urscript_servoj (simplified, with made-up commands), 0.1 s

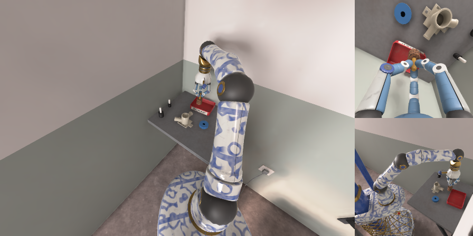R joints 26 38 22 62 -13 83 -49, 598 -134 961, 0 0 -100, 74 68 0, 6, tips 0 -11 146, 10 6 146, -10 6 146. Torso joints 415. Base. Head -12 48. Camera 17 134 1438, 65 -14 -74, -21 -98 0
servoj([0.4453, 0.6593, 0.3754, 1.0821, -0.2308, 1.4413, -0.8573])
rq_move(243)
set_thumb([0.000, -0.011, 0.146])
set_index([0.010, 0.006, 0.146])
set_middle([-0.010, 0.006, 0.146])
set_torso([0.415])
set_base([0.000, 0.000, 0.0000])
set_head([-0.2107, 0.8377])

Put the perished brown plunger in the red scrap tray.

servoj([0.4494, 0.7899, 0.3532, 0.8810, -0.2556, 1.5015, -0.9228])
rq_move(255)
set_thumb([0.000, 0.001, 0.140])
set_index([-0.006, -0.003, 0.136])
set_middle([0.006, -0.003, 0.137])
set_base([0.000, 0.000, -0.0001])
set_head([-0.2105, 0.8351])
